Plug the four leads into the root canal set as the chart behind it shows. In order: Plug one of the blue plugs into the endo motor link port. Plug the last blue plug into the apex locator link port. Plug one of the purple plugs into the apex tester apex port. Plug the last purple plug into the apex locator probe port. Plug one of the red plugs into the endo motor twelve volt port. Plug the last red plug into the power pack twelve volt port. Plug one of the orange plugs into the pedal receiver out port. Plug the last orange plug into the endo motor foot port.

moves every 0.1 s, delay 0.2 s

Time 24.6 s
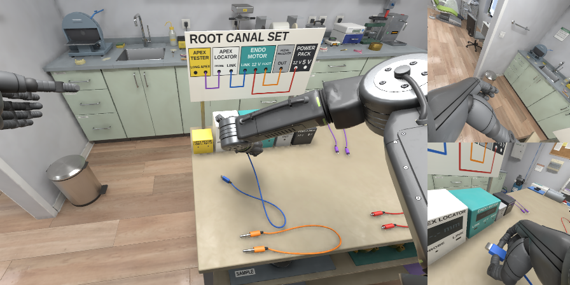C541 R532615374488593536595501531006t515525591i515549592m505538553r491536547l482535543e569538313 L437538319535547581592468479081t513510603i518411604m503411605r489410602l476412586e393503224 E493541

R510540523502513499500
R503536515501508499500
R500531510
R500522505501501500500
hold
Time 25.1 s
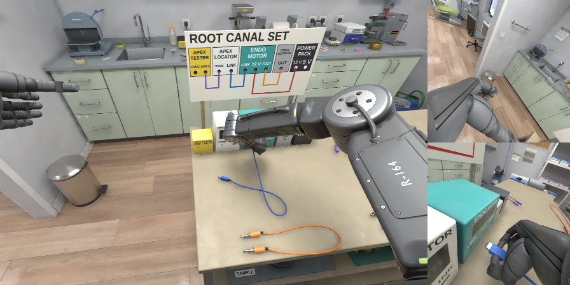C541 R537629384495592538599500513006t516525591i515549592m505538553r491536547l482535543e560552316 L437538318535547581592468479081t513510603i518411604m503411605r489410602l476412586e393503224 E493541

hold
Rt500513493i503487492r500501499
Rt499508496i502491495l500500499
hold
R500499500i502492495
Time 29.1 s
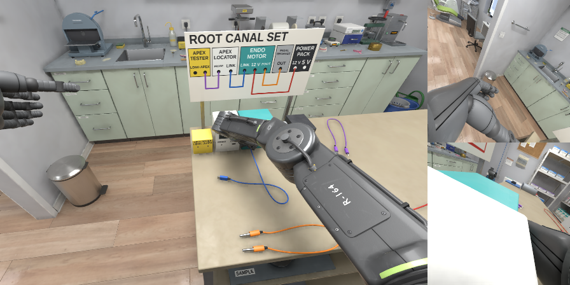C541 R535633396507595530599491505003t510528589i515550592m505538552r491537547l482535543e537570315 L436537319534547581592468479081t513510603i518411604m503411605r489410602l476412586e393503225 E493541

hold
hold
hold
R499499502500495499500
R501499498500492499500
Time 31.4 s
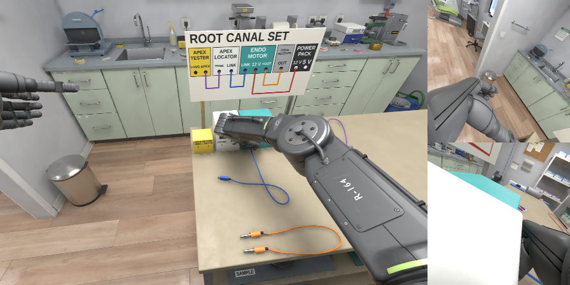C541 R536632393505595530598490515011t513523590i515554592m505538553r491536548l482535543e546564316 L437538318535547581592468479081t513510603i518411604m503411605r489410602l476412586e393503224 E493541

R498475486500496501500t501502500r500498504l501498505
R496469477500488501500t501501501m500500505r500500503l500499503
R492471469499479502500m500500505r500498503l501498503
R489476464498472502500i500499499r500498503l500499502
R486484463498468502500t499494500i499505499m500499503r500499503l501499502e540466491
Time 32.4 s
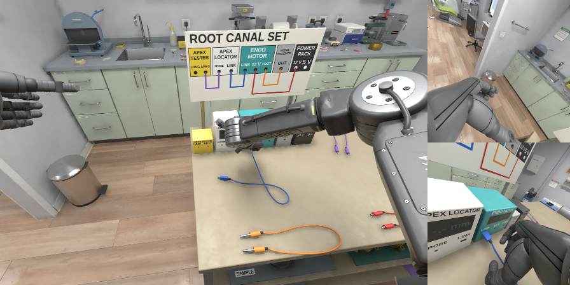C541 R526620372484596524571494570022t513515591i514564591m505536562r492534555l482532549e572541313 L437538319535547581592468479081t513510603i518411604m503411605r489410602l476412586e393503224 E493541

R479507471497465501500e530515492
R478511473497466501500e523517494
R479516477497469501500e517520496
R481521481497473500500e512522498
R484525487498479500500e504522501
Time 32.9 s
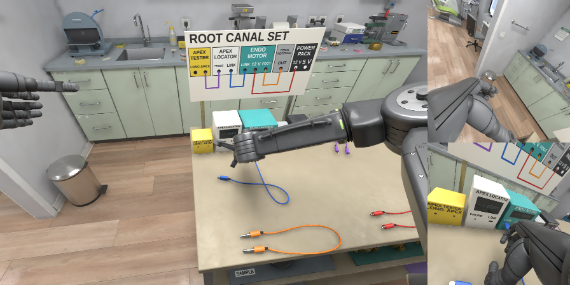C541 R518623362476596511536498593022t514515590i514564591m505536562r492534555l482533550e582546310 L437537319535547581592468479081t513510603i518411604m503411605r489410602l476412586e393503224 E493541

R487527493499486500500e498521503
R491523496500492501500e496516503
R495514497500496501500
R498506498
hold
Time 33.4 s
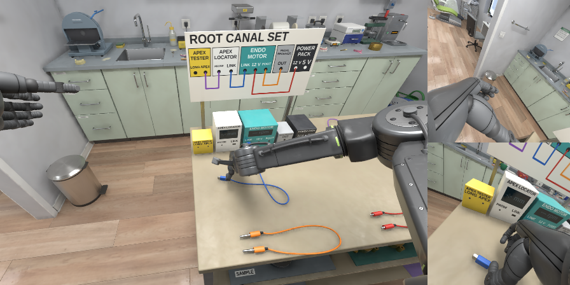C541 R513633358474597504516500599022t514515590i514564591m505536562r492534555l482533550e582553311 L437538319535547581592468479081t513510603i518411604m503411605r489410602l476412586e393503224 E493541

hold
hold
R497506501
R495513501
R493517501
R494517501
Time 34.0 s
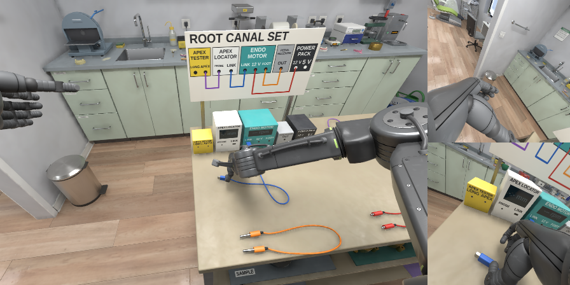C541 R512635359474596504516500599022t514515590i514564591m505536562r492534555l482533550e581555311 L437538319535547581592468479081t513510603i518411604m503411605r489410602l476412586e393503224 E493541

R496514500
R499511499
R500506497
R500502494
R499498493
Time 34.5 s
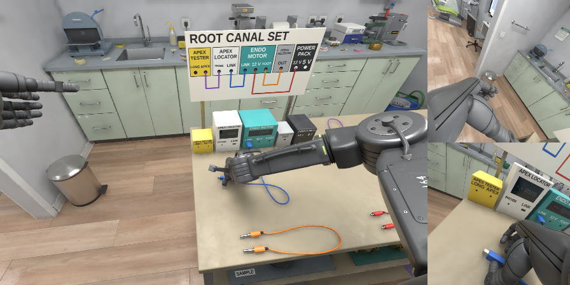C541 R510640359474596504516500599022t514515590i514564591m505536562r492534555l482533550e579559312 L437538319535547581592468479081t513510603i518411604m503411605r489410602l476412586e393503224 E493541

R499496492
R499497491e498495501
R499498491e497497501
R499500490
R499501490i500499500
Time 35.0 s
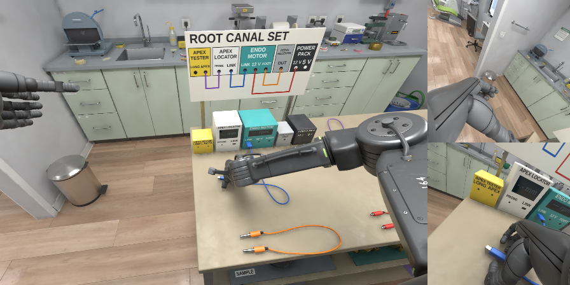C541 R510640356474596505516500599022t514515590i514564591m505536562r492534555l482533550e579558312 L437538319535547581592468479081t513510603i518411604m503411605r489410602l476412586e393503224 E493541

R499503490500500502500
R499503491501500505500t500503500i500498500
R500503493501499509500t500502500i500499500
R500502495502498510500t500505499i500496499m500500499r500500499l501500499
R500502497501496508500t500504500i500496500m500501500r500501500l501500500
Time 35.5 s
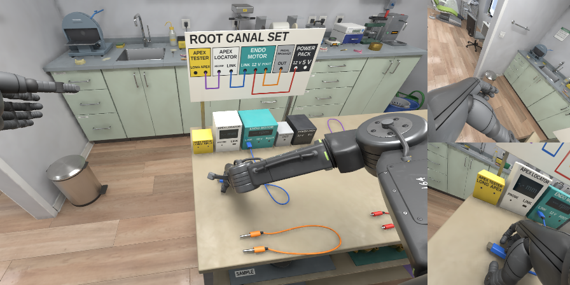C541 R509641353470595505516500599020t514517590i514562591m505536562r492534555l482533550e581560311 L437538319535547581592468479081t513510603i518411604m503411605r489410602l476412586e393503224 E493541

R501501499501495505500i500496500r500500501
Rt500502501i500496501m500500501r500500501
Rt500502501i500496501
Rt500502500i500495500
Rt500503500i501495500
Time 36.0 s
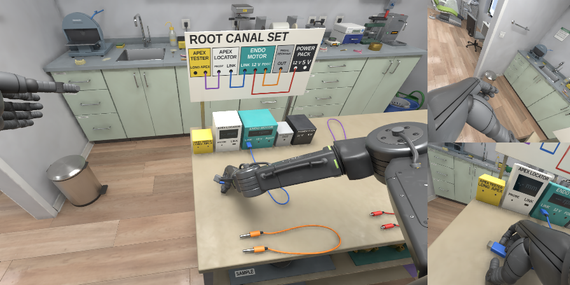C541 R508641352463593504511500599014t514521590i514557591m505537562r492534556l483533550e585562310 L437538319535547581592468479081t513510603i518411604m503411605r489410602l476412586e393503224 E493541

Rt500503500i501495500
Rt500503500i501495500
Rt500503500i501495500
Rt499500500i500498499
Rt500505498i501495497m500500498r500500498l500500499
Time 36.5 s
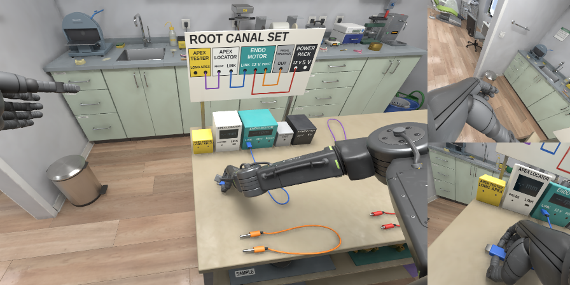C541 R508641352462593504511500599007t515524590i515550592m505536562r492534556l483533550e585562310 L437538319535547581592468479081t513510603i518411604m503411605r489410602l476412586e393503224 E493541

Rt500510496i501491495m500500497l500500498
Rt501511495i502490494r500500497
Rt501512495i502488494m500500497l500500498
Rm500500497r500500498l501500498
Rr500500498
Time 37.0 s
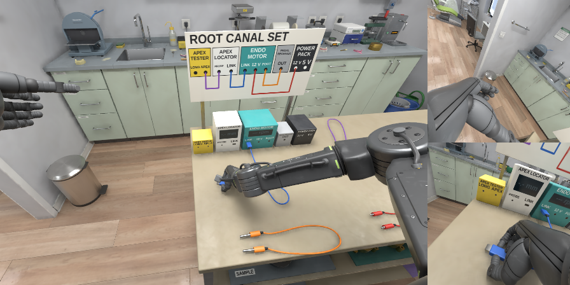C541 R509641352462593504511500599006t515525590i516550592m505536560r492534554l482533548e585562310 L437538319535547581592468479081t513510603i518411604m503411605r489410602l476412586e393503224 E493541

Ri502488493m500500497r500500498l500500498
R500497500t501516492i503485490r500500498l500500498
R501488501t501518491i503483489m500500497r500500498
R502476503500504500500r500500498l500500498e501482501
R504463504500512500500t501513494i503487493m500500498r500500498
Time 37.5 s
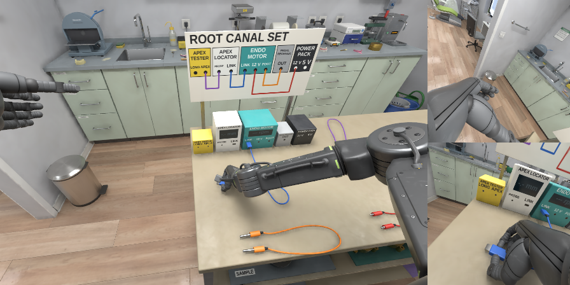C541 R509641352462593504511500599006t515525590i515550592m506537555r492534551l482533546e585562310 L437538319535547581592468479081t513510603i518411604m503411605r489410602l476412586e393503224 E493541

R506455506500521500500t500509496i501490495m500501498r500501498l500501498
R508452511500529500500t500510495i502489494
R511454516500534500500t501513494i503487493e487480505
R514460520500537500500t501515493i503486492r499501499l500501499e481481507
R516467525500538500500t501516491i503484490e475477508
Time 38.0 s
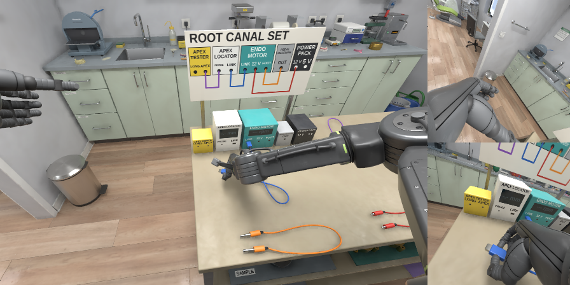C541 R511625356464592513534500594006t515525591i515550592m506537552r492534548l482534543e584552310 L437537319535547581592468479081t513510603i518411604m503411605r489410602l476412586e393503224 E493541

R518476529500539500500t502518490i504483488e466472509
R520484533500539500500t502519490i504482488r500501499e459471509
R519495535501539499500e453481510
R517507536501539499500r500501500e449493510
R513520533501537499500e448512511
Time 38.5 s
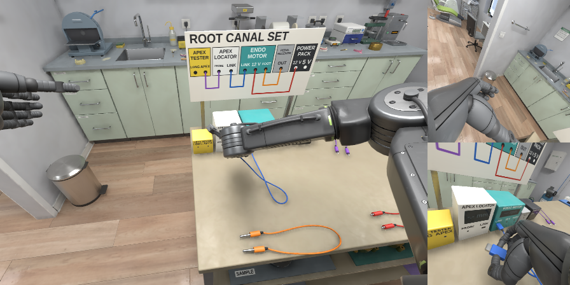C541 R518615368475592529577501563005t514525591i515549592m506538552r491535547l482535542e572543313 L437538319534547581592468479081t513510603i518411604m503411605r489410602l476412586e393503224 E493541

R508529528501533500500e449524510
R503534521501528500500e454533507
R501534515501521500500
R500531510
R500525507
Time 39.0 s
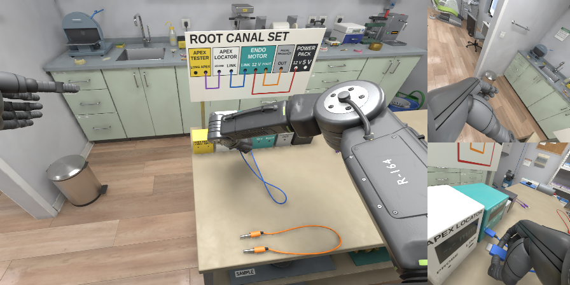C541 R523626381493593537598500518005t514525591i515549592m506538552r491536547l482535542e553551317 L437538318534547581592468480081t513510603i518411604m503411605r489410602l476412586e394503224 E493541

R500516504501502500500
hold
Rt502515492i503486492
Rt502510495i502491495r500501499
Rt501509496i501492496
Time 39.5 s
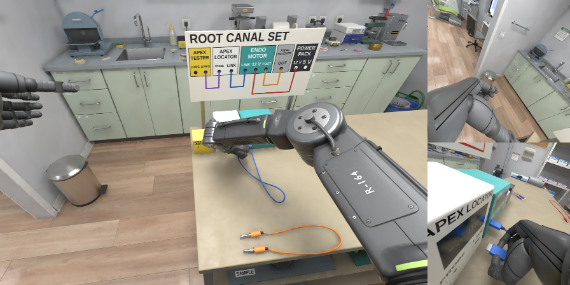C541 R522633384495592538599500513005t514525591i515549592m506538552r491536547l482535542e549558317 L437538318535547581592468479081t513510603i518411604m503411605r489410602l476412586e393503224 E493541

Rt501508496
R501500501i502493496
R501500504500502500500t501507497
R501500506500503501500i501493497
R501500506499503501500
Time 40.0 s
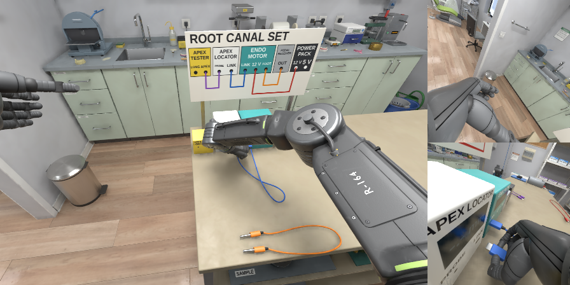C541 R522633384495592538599500513006t515525590i516550592m506538552r492537546l482535542e548558317 L437538318535547581592468479081t513510603i518411604m503411605r489410602l476412586e393503224 E493541

R501501506t500506497
R501500505500502501500
R500500505i501493496
R500499505
R500499505
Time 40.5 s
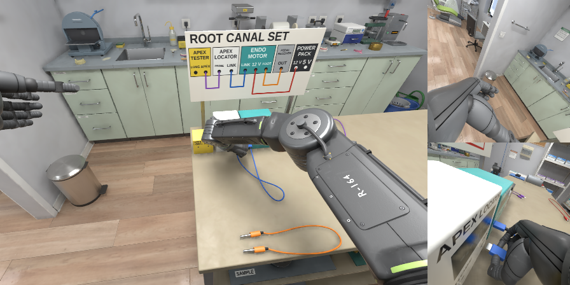C541 R523633387495593538600501510006t515525590i515550592m506538552r492537546l482535542e545561316 L437538318535547581592468479081t513510603i518411604m503411605r489410602l476412586e393503224 E493541

R500499505500500500500
R501498504495500499500
R501497503489500499500
R501497502488500499500t502506498
R500498501t503507497i502492496
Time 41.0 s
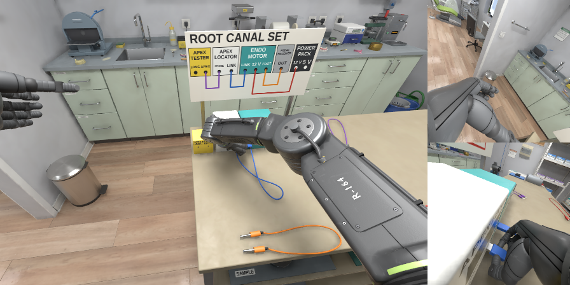C541 R522633389496594535600501509006t514525590i515550592m506538552r492537546l482535542e542563316 L437538318535547581592468479081t513510603i518411604m503411605r489410602l476412586e393503224 E493541

Rt503508497i502490495
Rt503509496i502489494
Rt503511495i502488493
Rt503512495i503487493
Rt504517491i504483489m500500501r500499501l500500501
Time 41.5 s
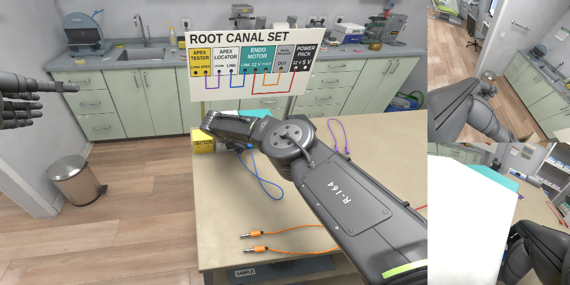C541 R522633389497596527600501509006t514525590i515550592m506538552r492537546l482535542e539565316 L437538319535547581592468479081t513510603i518411604m503411605r489410602l476412586e393503224 E493541

R500499502t505524485i506477482
R500499505t505525484
R499499506500501500500t505526483i506477482
R499499507500503500500
R498499507500504500500m500500499
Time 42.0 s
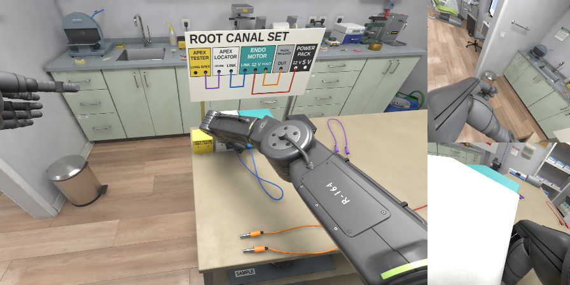C541 R522633390497596526600501509005t513526590i515549592m505538553r492536547l481535543e536567315 L437538319535547581592468479081t513510603i518411604m503411605r489410602l476412586e393503224 E493541

hold
R499500504501502500500e475517489
R500500502
hold
hold
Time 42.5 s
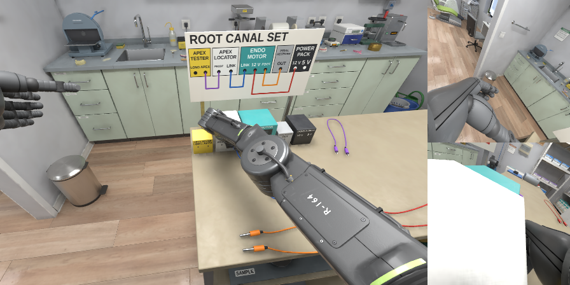C541 R521633392497596526600502504004t510527590i515550592m506538552r492536547l481535543e527573311 L437538319535547581592468479081t513510603i518411604m503411605r489410602l476412586e393503225 E493541

hold
hold
R494495503502496500500e506487506
R500498498501496500500e521472513
R505500495500496499500
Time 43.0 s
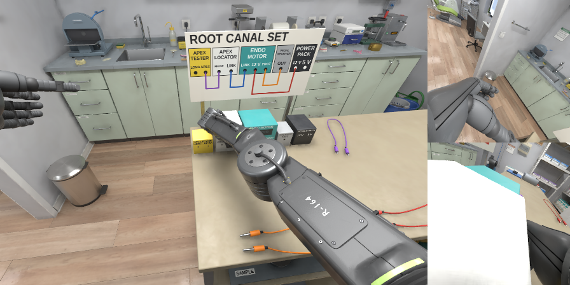C541 R521632393498596527600501505003t510528590i515551592m506538552r492536547l481535543e527573312 L437538319535547581592468479081t513510603i518411604m503411605r489410602l476412586e393503225 E493541

R508501492498498499500t507522484i507473479
hold
R505500495499499500500i506475481
hold
hold
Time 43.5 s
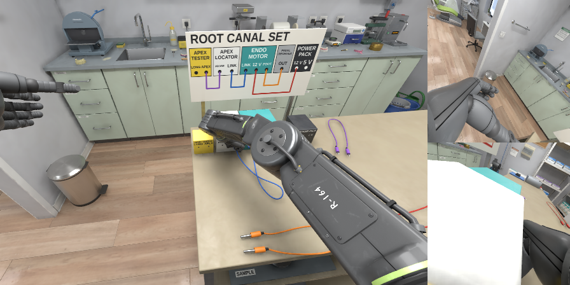C541 R522633391497596527600500508004t513528590i515551592m506538552r492536547l481535543e535564314 L437538319535547581592467479081t513510603i518411604m503411605r489410602l476412586e394503223 E493541

hold
hold
R502499497
hold
hold
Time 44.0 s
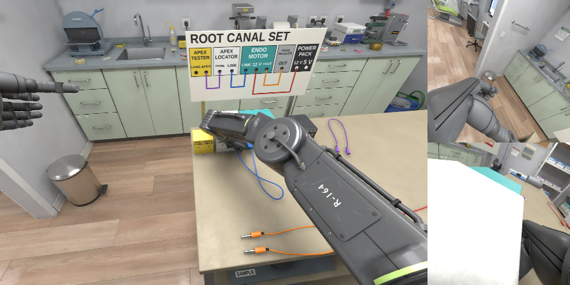C541 R522633390497596527600501509004t514527591i515549592m506538552r492536547l481535543e535563314 L437538318535547581592468479081t513510603i518411604m503411605r489410602l476412586e394503223 E493541

hold
Rt502516491i503484491
Rt500503499i500497499
Rt500499500i500501500
R502499497t500499500
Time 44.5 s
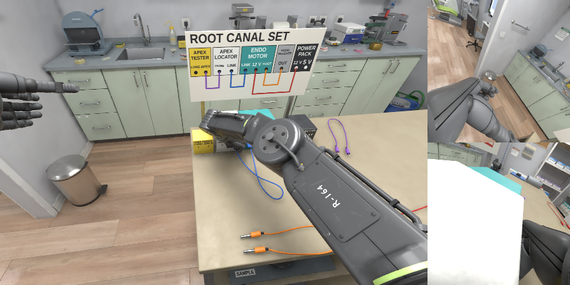C541 R522633391497596527600501509005t513526591i515550593m506538552r492536547l481535543e535564314 L437538318535547581592468479081t513510603i518411604m503411605r489410602l476412586e394503223 E493541

Rt500498499i500501499
Rt500498499i500502499
Rt500497499i500503499
hold
R502496497t500499500m500500501r500500501l500500501
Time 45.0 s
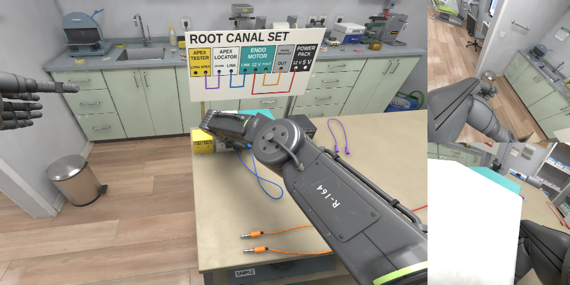C541 R522633391497596527600501509011t514522590i515554592m506538552r492536547l481535543e535564314 L437538318535547581592468479081t513510603i518411604m503411605r489410602l476412586e394503224 E493541

R503487494t500502500m500499505l501498502
R505478488500498501500r500498505l500499502
R509469478501493502500t501502500m500500505r500499504l501499504
R514466469501486503500m500500505r500499502l500499504
R519467462501480505500i499500500m500500505r500500502l500500502e567441495
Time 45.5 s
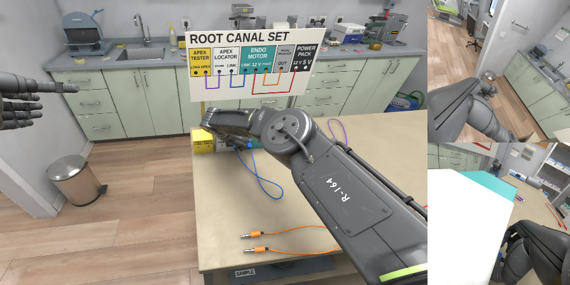C541 R524626387495596528599501513009t514524590i515555591m506537558r492534552l482534546e542555316 L437538318535547581592468479081t513510603i518411604m503411605r489410602l476412586e394503223 E493541

R521470461501477506500t500495500i499505500l500500501e570452489
R522473464501478506500t499494500i499506500l500500501e565463485
R521477469501482505500r500500502l501499502e554471483
R519480474500488504500l500500501
R515485480l501500501
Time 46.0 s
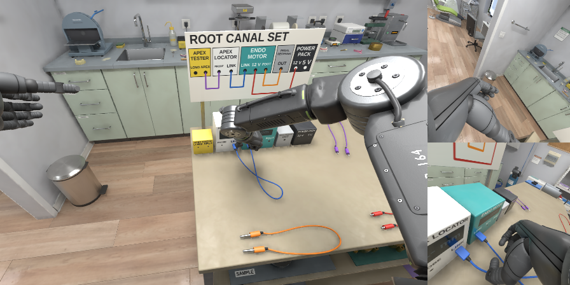C541 R530615374482595527592506539017t514519590i514560591m505537562r492534554l482533549e567534312 L437538319535547581592468479081t513510603i518411604m503411605r489410602l476412586e393503224 E493541

R510490487r500500501
R505495494
hold
hold
hold
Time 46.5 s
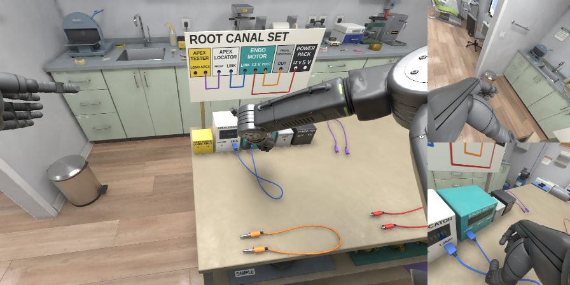C541 R534612369479594525589509544018t514518590i514560592m505537562r492534555l482533550e575531309 L437538319535547581592468479081t513510603i518411604m503411605r489410602l476412586e393503224 E493541

hold
B500498501
B499492501
B496481500
B493469500
B491459500
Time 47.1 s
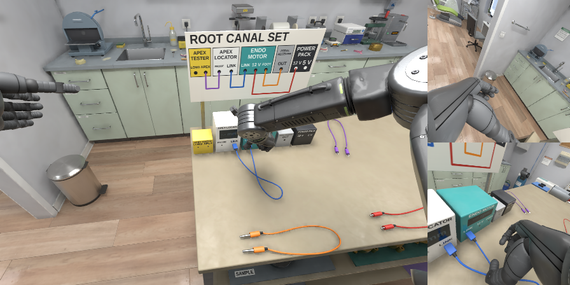C541 R535611369479595525590508544018t514518590i514560592m505537562r492534555l482533550e577530308 L437538318535547581592467479081t513510603i518411604m503411605r489410602l476412586e396503224 E493541

B490451500
B488444500
B487440500
B487438500
B487438500
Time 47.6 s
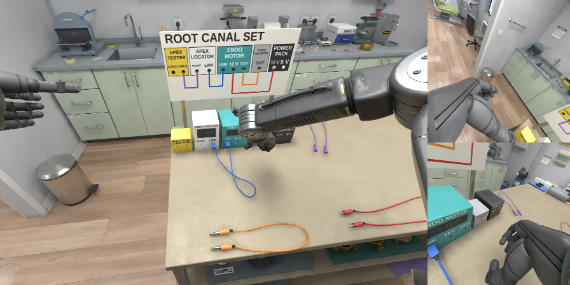C541 R534612369479594525590509544018t514518590i514560592m505537562r492534555l482533550e575530309 L437538319535547581592468479081t513510603i518411604m503411605r489410602l476412586e394503224 E493541

B487440500
B488444500
B489451500
B491459500
B494469499
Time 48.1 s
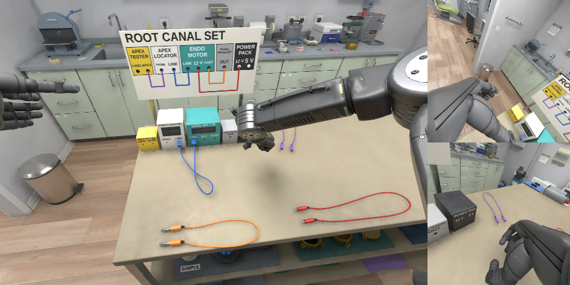C541 R534612369478594525589509544018t514518590i514560592m505537562r492534555l482533550e576531309 L436538319534547581592468479081t513510603i518411604m503411605r489410602l476412586e395503224 E493541

B496480500
B498491501
B498493506
B497486516
B494474529
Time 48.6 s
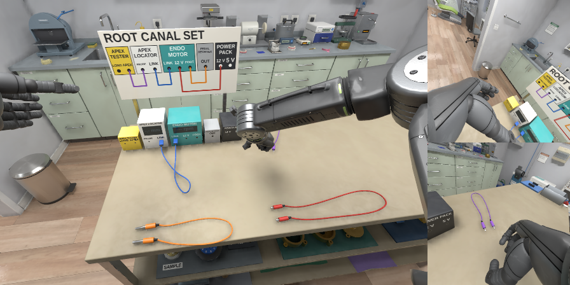C541 R534612369479594525589509544018t514518590i514560592m505537562r492534555l482533550e575531309 L436538319535547581592468480081t513510603i518411604m503411605r489410602l476412586e393503224 E493541

B492463541
B490454551
B489446559
B488441565
B488438568
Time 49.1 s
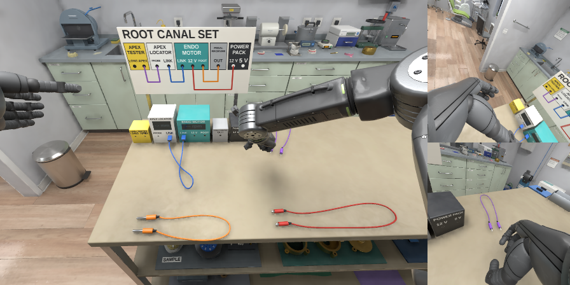C541 R535611369478594525590509544018t514518590i514560592m505537562r492534555l482533550e577531310 L437538318535547581592468479081t513510603i518411604m503411605r489410602l476412586e397502221 E493541

B488437569
B488439568
B489442564
B490448558
B491456550
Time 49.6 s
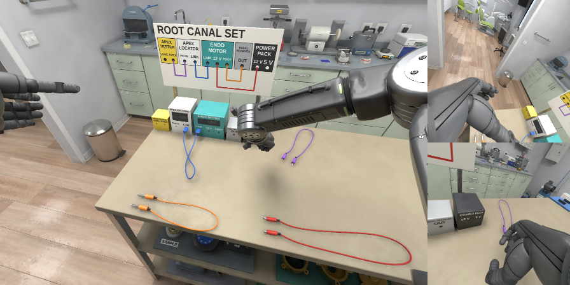C541 R534611369479594525589509544018t514518590i514560592m505537562r492534555l482533550e574531309 L436538319535547581592468479081t513510603i518411604m503411605r489410602l476412586e393503225 E493541

B492465539
B494475527
B497487515
hold
hold
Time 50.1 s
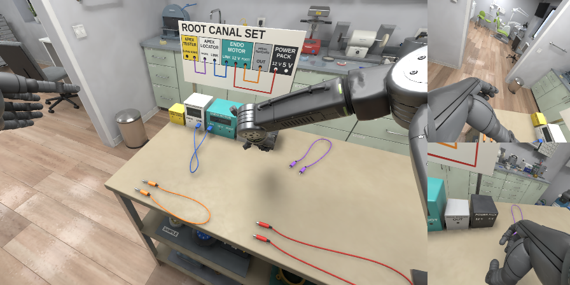C541 R534612369478594525589509544018t514518590i514560592m505537562r492534555l482533550e574531309 L436538319534547581592468479081t513510603i518411604m503411605r489410602l476412586e392503224 E493541

hold
hold
hold
hold
hold
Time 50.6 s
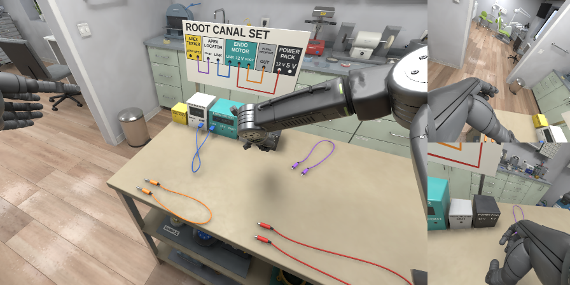C541 R534612369479594525590509544018t514518590i514560592m505537562r492534555l482533550e575530309 L437538319535547581592468479081t513510603i518411604m503411605r489410602l476412586e394503224 E493541

hold
R511500496501495500500e517504495
R525500491501490500500e538509488
R541501486502482501500e563519476
R551501483503476501500e579529463
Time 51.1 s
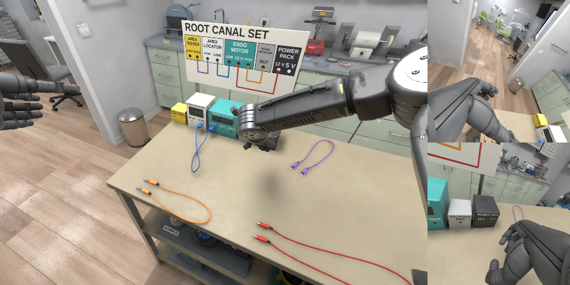C541 R537611368478594525587508548018t514518590i514560592m505537562r492534555l482533550e580531307 L437538319535547581592468479081t513510603i518411604m503411605r489410602l476412586e394503224 E493541

R556502481504470501500e586539449
R557502481505467502500e581543438
R556502482505465502500e571545431
R555502484505465502500e557540430
R555503487505465502500e542533436
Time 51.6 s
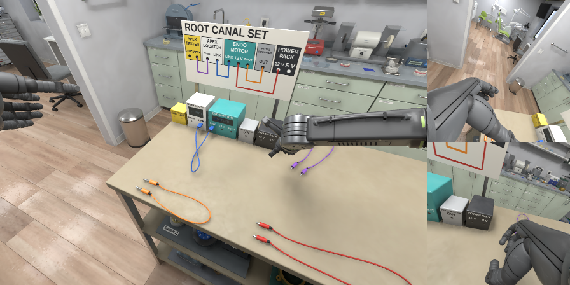C541 R556612362468593518565507576018t514518590i514561591m505537562r492534555l482533550e612546287 L437538319535547581592468479081t513510603i518411604m503411605r489410602l476412586e393503224 E493541

R554505490504465503500
R552508497504465504500
R551510504504466504500
R547515516505467504500
R540521527505468504500e487514529 Le500500501
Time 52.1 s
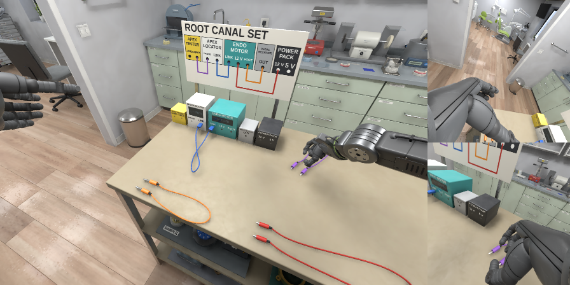C541 R577615358458591503520506598018t514518590i514561592m505537562r492534555l482533550e624556268 L437538319535547581592468479081t513510603i518411604m503411605r489410602l476412586e393503224 E493541

R527529530505471505500
R512536525504474505500
R499538515503480504500
R491535506502487502500e482528522
R490525500
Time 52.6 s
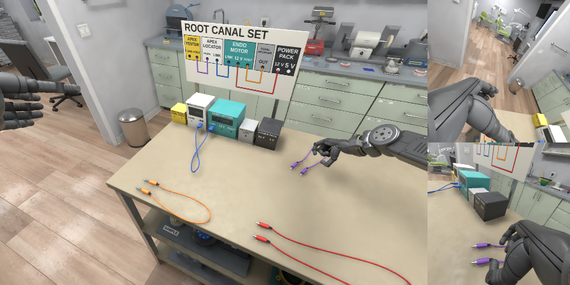C541 R590627367454588488478502598018t514518590i514561591m505537562r492534555l482533550e616563282 L436538319535547581592468479081t513510603i518411604m503411605r489410602l476412586e393503224 E493541

hold
R496505498501499500500
hold
hold
hold
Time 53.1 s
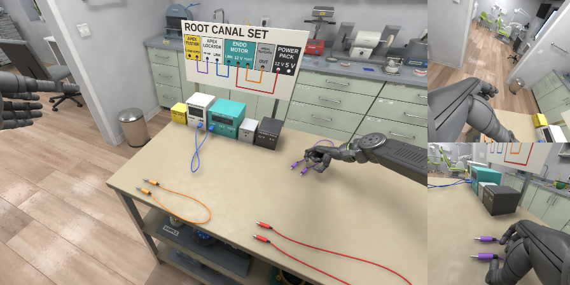C541 R588634368454588485470500595018t514518590i514561592m505537562r492534555l482533550e614568284 L437538319535547581592468479081t513510603i518411604m503411605r489410602l476412586e393503224 E493541

R496505498
R492511496500501500500
R490514496
R491514496e498510499
R492512496
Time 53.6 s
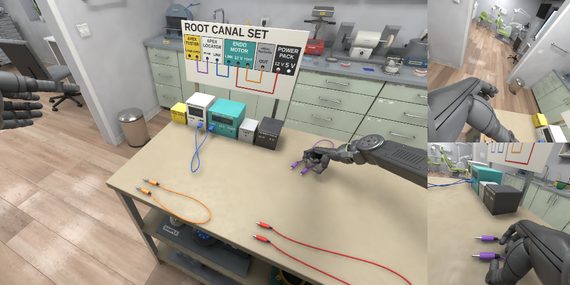C541 R586637367454588485470500595018t514518590i514561592m505537562r492534555l482533550e614569284 L437538319535547581592468479081t513510603i518411604m503411605r489410602l476412586e393503224 E493541

R494510497
hold
hold
hold
Rt500503500i500497500
